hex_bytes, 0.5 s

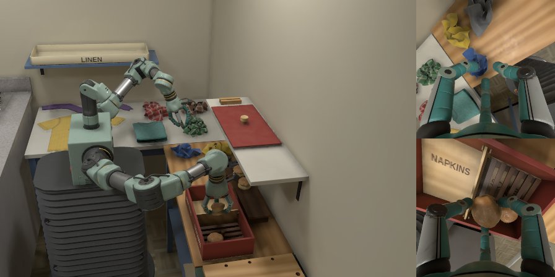R 79 1022 1280, 7 99 10, 6 10 -99, 53, tips 0 -35 146, 30 16 146, -30 16 146. L -87 925 1807, 37 93 4, 12 0 -99, 32, tips 0 24 146, 21 -12 146, -20 -12 146. Base. Camera 1156, 2 49 87, 100 -4 0

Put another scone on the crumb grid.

7468F08298096FA407BC1800800800800800800800800800800800800800800800C68800800800800800800800800800800800800
